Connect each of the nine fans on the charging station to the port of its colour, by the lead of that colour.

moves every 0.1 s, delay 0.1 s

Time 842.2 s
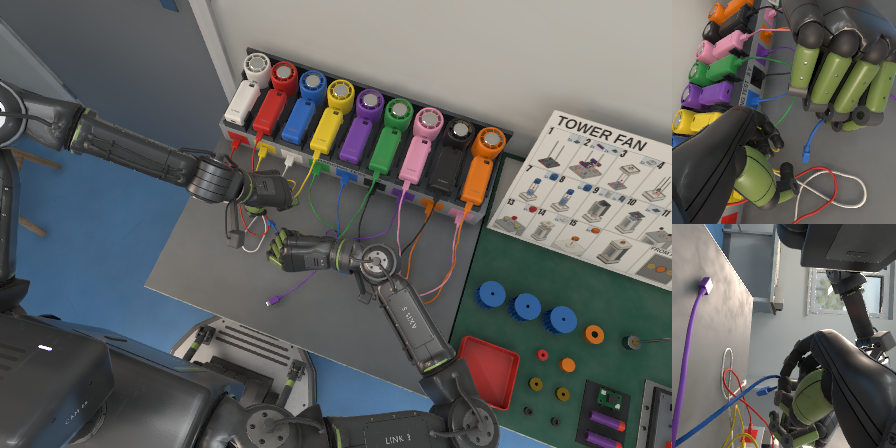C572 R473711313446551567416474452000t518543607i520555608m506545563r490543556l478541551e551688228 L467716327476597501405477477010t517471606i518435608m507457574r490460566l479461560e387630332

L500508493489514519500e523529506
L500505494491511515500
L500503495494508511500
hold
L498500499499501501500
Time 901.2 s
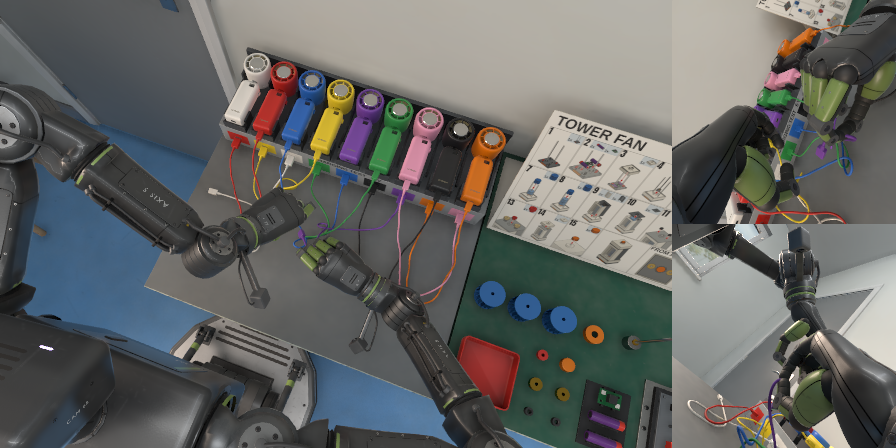C572 R484704304431540560459410513000t518539606i520550607m506545562r489543556l478542551e554671215 L479699318502594535415520451010t517471607i518435608m506457574r490460566l478461560e398621323

R499498499494505510500
R499498499497502506500
hold
hold
hold
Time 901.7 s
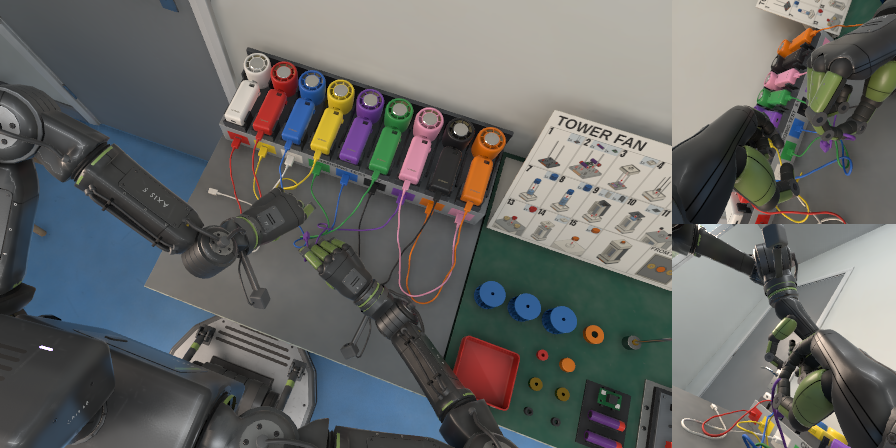C572 R485704304429536561469407520000t518539606i520550607m506545562r489543556l478542551e554671215 L479699318501594535415520451010t517471607i518435608m506457574r490460566l478461560e398621323

hold
hold
L498499500
hold
hold
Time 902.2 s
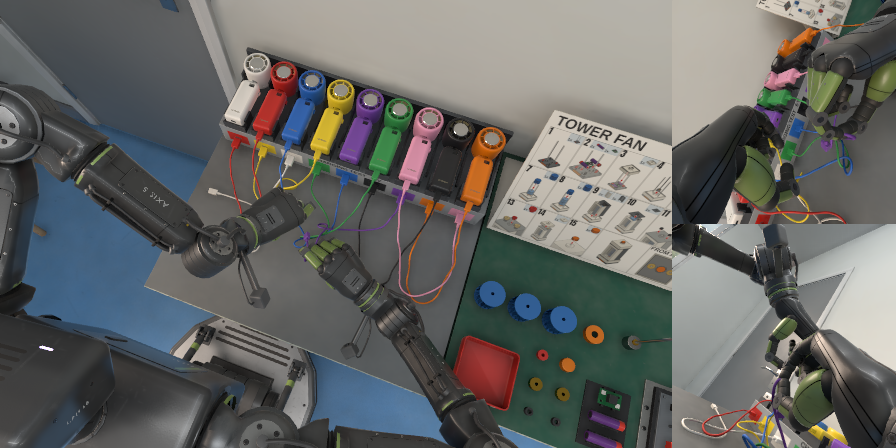C572 R485704304429536561469407520000t518539606i520550607m506545562r489543556l478542551e554671215 L478699318502594535415520451010t517471607i518435608m506457574r490460566l478461560e398621323

hold
L499504500498500495500
L499509500495500488500
L498513500492501482500
L498516500490501478500
L500518499489501477500e479547523
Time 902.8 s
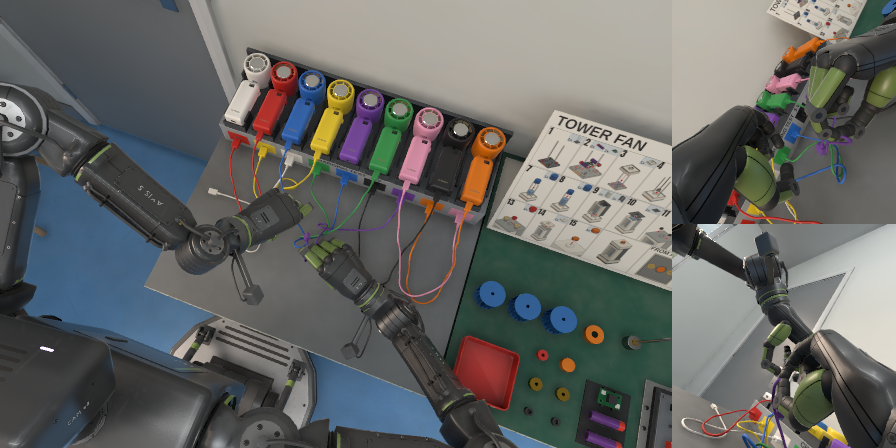C572 R485704304430536561469407520000t518539606i520550607m506545562r490543556l478542551e554671215 L479704318521594526420532449010t517471607i518435608m506457574r490460566l478461560e390634332

L503518497491501480500
L508515494495501488500
L510510492
L507504494500500499500
hold
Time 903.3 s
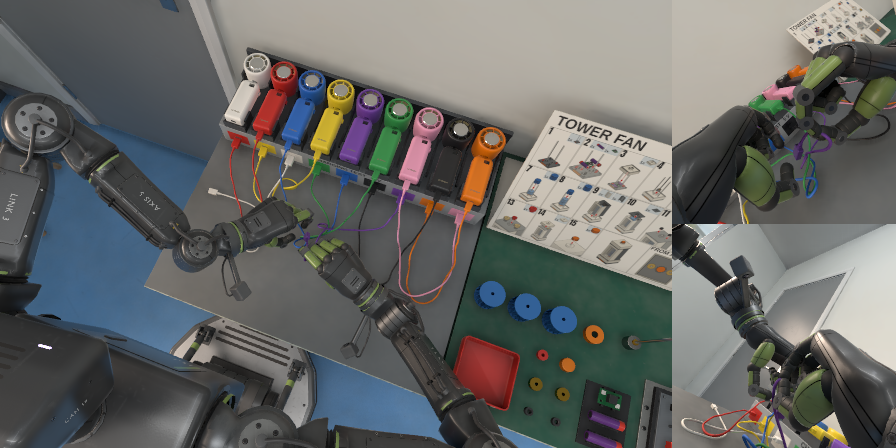C572 R485704304429536561469407520000t518539606i520550607m506545562r489543556l478542551e554671215 L484712315543589515429544445010t517471607i518435608m506457574r490460566l478461560e389649337

hold
hold
hold
hold
L503499495t500499500i500501500
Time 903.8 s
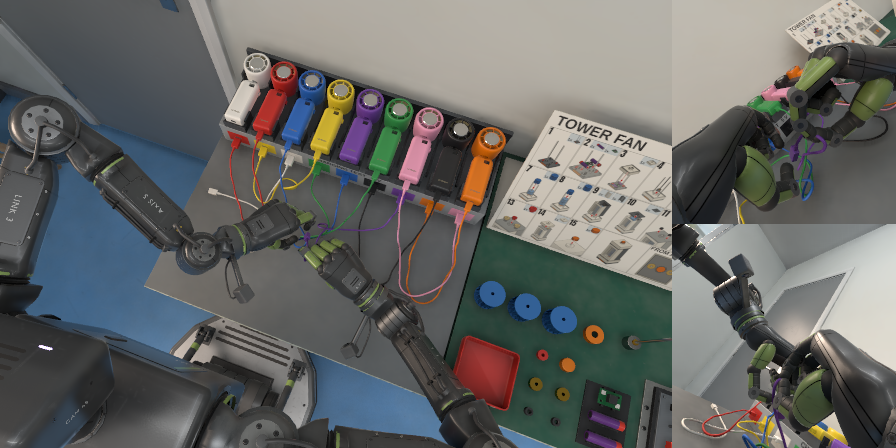C572 R484704304429536561469407520000t518539606i520550607m506545562r489543556l478542551e554671215 L484712315543589515429544445010t517471607i518435608m506457574r490460566l478461560e389649337

L506499492
L507499491t500496499i500503499m500500499r500500499l501500499
L506498491t500499500i500501500m500500501r500500499l501500500e513498496
L503498494t501496498i501504498m500500499l500500499
Lt500501500i500500501m500500501r500500501l500500501
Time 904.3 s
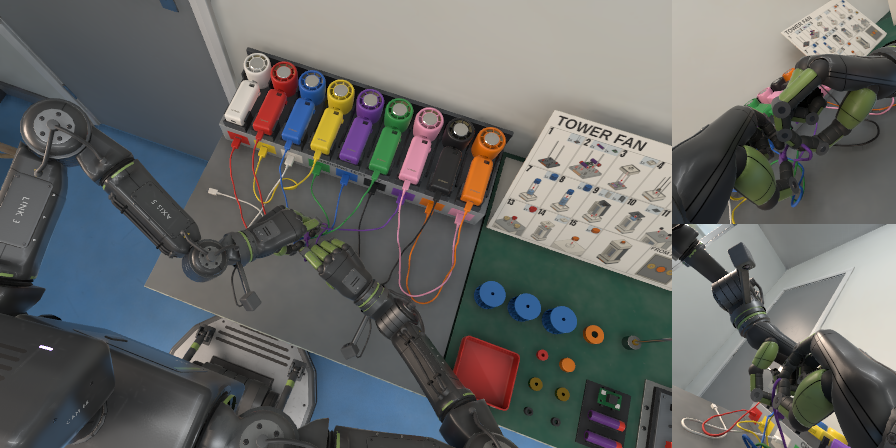C572 R485704304429536561469407520000t518540606i520550607m506545562r489543556l478542551e554671215 L488711311543589516429544445007t517469606i518437608m506457574r490460566l479461559e395649335

Lt500501500i500499500
Lt500497501i500504501
hold
Lt500496500
Lt500497500i501505500
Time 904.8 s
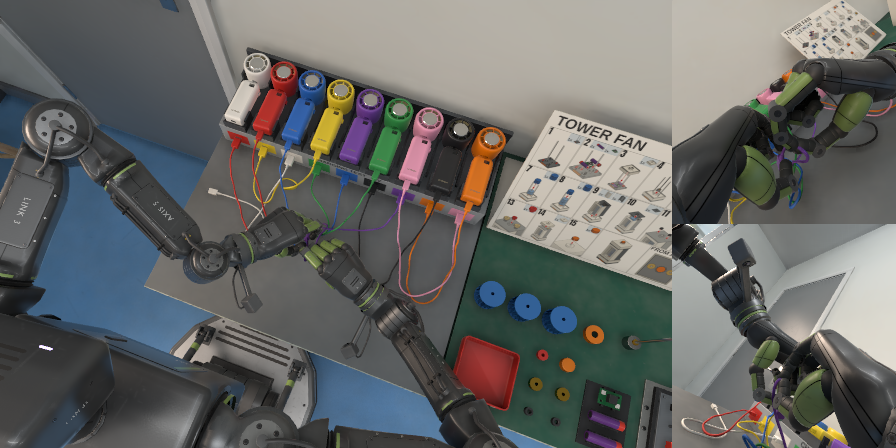C572 R484704304429536561469407520000t518540606i520550607m506545562r490543556l478542551e554671215 L488711311543589516429544445001t518466607i518441608m506457575r490460567l479461560e395649336

Lt500500499i501503499r500500499
Lt500495497i501507496m500500497r500500497l500500498
Lt501490494i502510493l501500497
Lt501489493i502510493m500500497r500500497
Lt501487493i502512493m500500497r500500497l501499497
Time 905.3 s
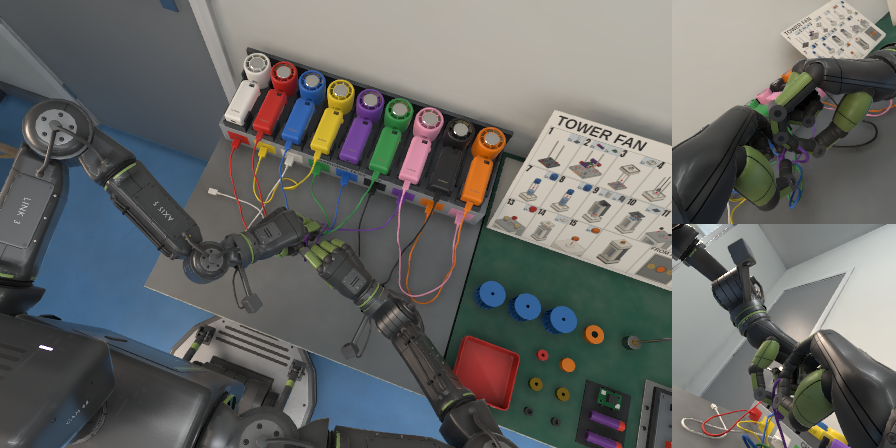C572 R484704304429536561469407520000t518540606i520550607m506545562r489543556l478542551e554671215 L488711311543589516429544445001t518466607i519443608m506457572r490460564l479461558e395649336

Lm500500497r500500497
Lm500500497r500500497l500500498
Lm500500497r500500497l500500498
hold
Lt501490495i502509495m500500498
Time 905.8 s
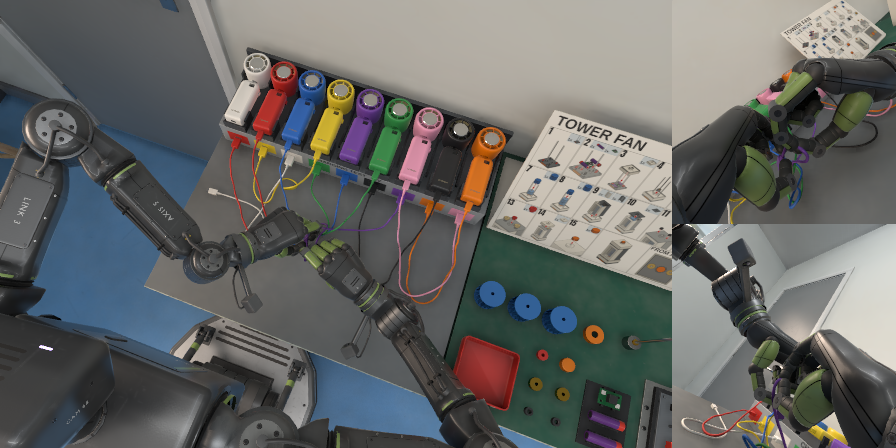C572 R485704304429536561469407520000t518540606i520550607m506545562r490543556l478542551e554671215 L488711311543589516429544445001t518466607i518443608m507457567r490460560l479460554e395649336

Lt500497498i500503498m500500501r500500501
Lt500501500i500499500l500500501
Lt500504501i499497500
Lt500505501i500496500
Lt500502500i499495500m500500503r500500502l500500502
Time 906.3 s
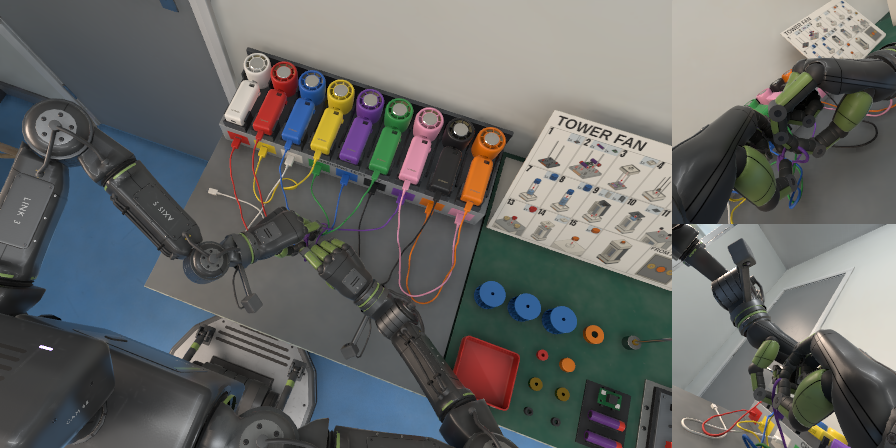C572 R485704304429536561469407520000t518540606i520550607m506545562r490543556l478542551e554671215 L488711311543589516429544445004t517468607i518441608m507457568r490460560l479460554e395649336

Lt500499499m500500504l500500503
Li500499499m500500505r500500502
Lm500500502r500500502
L498498499m500500502r500500502l500500502
L498496498r500500502
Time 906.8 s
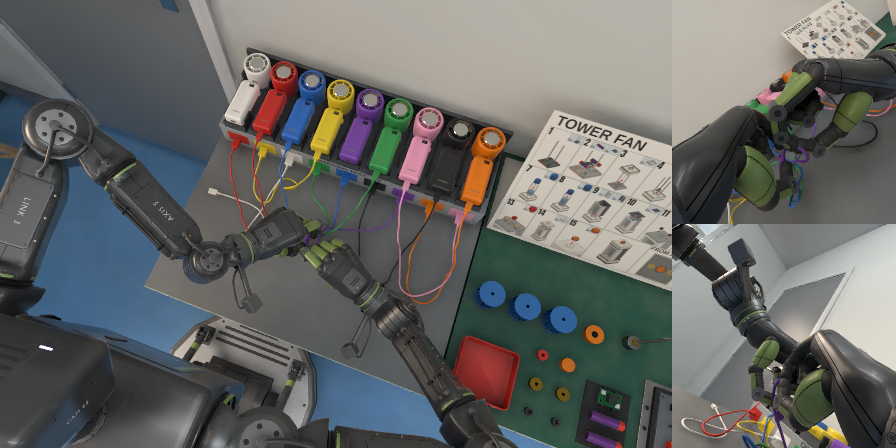C572 R485704304429536561469407520000t518540606i520550607m506545562r489543556l478542551e554671215 L488711311543589516429544445006t517469606i518437608m507457573r490460563l478460557e395649336

L498496498r500500502
L499497499
L499498499l501501501
Lr500500501
Lt500495500i500505500
